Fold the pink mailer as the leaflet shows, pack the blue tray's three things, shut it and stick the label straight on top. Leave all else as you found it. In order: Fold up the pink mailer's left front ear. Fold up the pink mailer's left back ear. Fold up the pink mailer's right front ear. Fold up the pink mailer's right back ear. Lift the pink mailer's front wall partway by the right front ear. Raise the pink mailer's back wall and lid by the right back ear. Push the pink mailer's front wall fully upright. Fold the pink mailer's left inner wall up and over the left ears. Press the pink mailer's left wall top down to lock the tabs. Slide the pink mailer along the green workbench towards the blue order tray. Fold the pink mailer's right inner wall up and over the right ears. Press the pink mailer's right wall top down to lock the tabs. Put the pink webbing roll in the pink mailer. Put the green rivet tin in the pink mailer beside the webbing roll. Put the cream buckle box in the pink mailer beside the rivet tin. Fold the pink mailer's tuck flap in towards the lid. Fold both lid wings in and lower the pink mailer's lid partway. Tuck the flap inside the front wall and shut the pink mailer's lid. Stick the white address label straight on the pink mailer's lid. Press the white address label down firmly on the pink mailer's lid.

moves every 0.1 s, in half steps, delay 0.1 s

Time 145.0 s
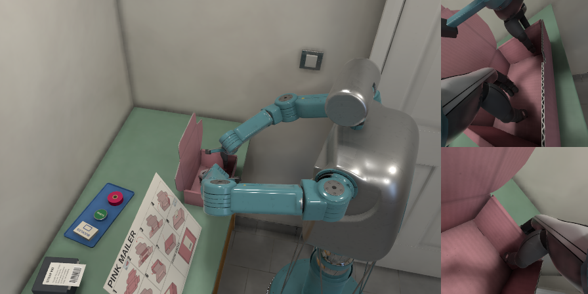C543 R511808557499600493502507600020t515525624i520562625m504559625e571748574 L494811520500600501541501409045t515483624i521424626m504423625e504722438

R499498507491500500500t501523493
R499498507490500498500 Li500498500
R497498508491500500500t501528491i498479492m500492497 Lm499500500
R497498508491500500500t502527491i498479492m500492497
Rt502527490i498478491m500492497
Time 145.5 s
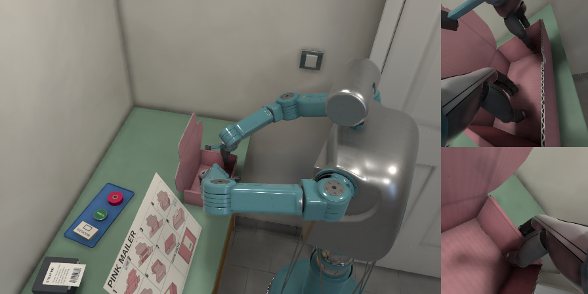C543 R511808558500599485502515599011t515530623i521557625m504555623e572748576 L494811520500600500541500409045t515483624i521423625m504423625e504722438

R498498501494498501500t503521492i498479490m501492497 Li500498500
R498498501494498501500t502523491i497477489m501492497 Lt501498501
R499498503t503524490i498476489m501492497
R498498501496500500500t503527489i498476489m500491497
Rt503528488i497476488
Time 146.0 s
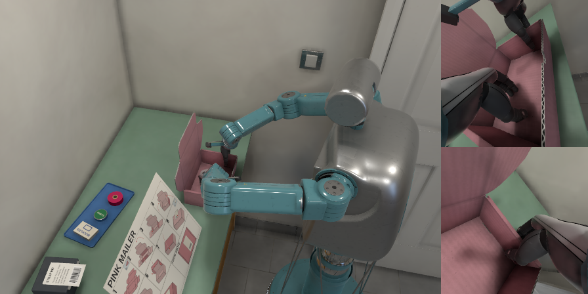C543 R511808559499598480502520598004t515533623i522554625m505551624e574748579 L494811520500600500541500409045t515483625i521422625m504423625e504722438

R497498499t503530487i497475487m500492496
Lm501500500
R497498499t503532485i497474486m501492495 Lt502499500
Li500500501
Rt504533484i497473485m501491495
hold
R498500496511500499500t504535483i498472484 Li499500500
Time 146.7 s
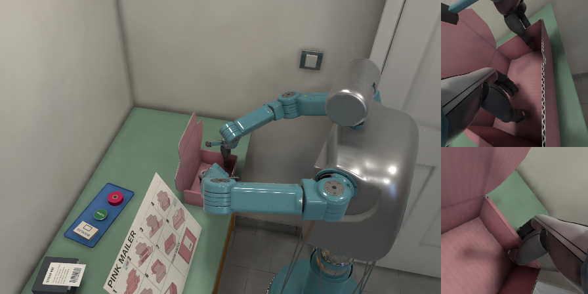C543 R511808559499598480502520598003t515533623i521554625m503550624e574748579 L494811520500600500541500409045t515483625i521423626m505423625e504722438

R497502495521500498500t504536482m502490494
R496504493524498499500 Lt502498500
R499506494522498500500
R500506496513500500500
hold
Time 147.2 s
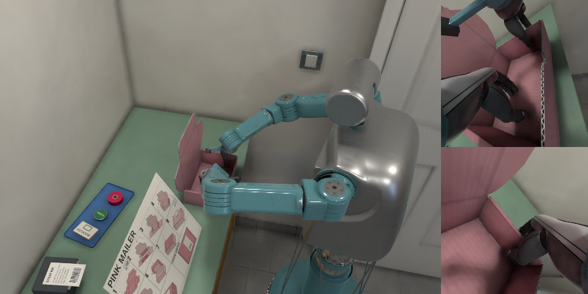C543 R511808558499600496502504600003t515534623i520554625m502550623e571748574 L494811520500600500541500409045t515483624i521423625m505423625e504722438

Rt504534483i498471483m503489494
Lt503498500
Rt503526489i499477488m503491495
Rt501509497i499492497m501497499 Li500501500
Rt500499500i500501500m499500500
Rt500499500i500501500m499501500
R497506499t500498500i500501500m500502500
